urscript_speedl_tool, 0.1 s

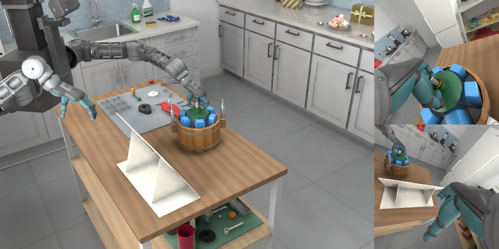R -431 641 1183, 0 100 0, 100 0 -5, 96, tips 15 -12 123, 21 106 124, 4 106 125, -13 107 122. L 4 857 1579, 3 100 -4, -92 4 40, 20, tips 16 -22 106, 17 -71 107, 6 -43 74, -10 -40 66. Base. Camera 1035, -3 51 86, 100 6 0

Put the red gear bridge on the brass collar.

speedl(in_tool([0.000, 0.000, 0.000, 0.00, 0.00, 0.00]), a=5) # right
rq_move(0) # right
set_thumb([0.000, 0.000, 0.000]) # right
set_index([0.000, 0.000, 0.000]) # right
set_middle([0.000, 0.000, 0.000]) # right
set_ring([0.000, 0.000, 0.000]) # right
speedl(in_tool([0.001, -0.002, -0.045, 0.00, 0.00, 0.00]), a=5) # left
rq_move(200) # left
set_thumb([0.000, 0.000, 0.000]) # left
set_index([0.000, 0.000, 0.000]) # left
set_middle([0.000, 0.000, 0.000]) # left
set_ring([0.000, 0.000, 0.000]) # left
set_base([0.000, 0.000, 0.00])
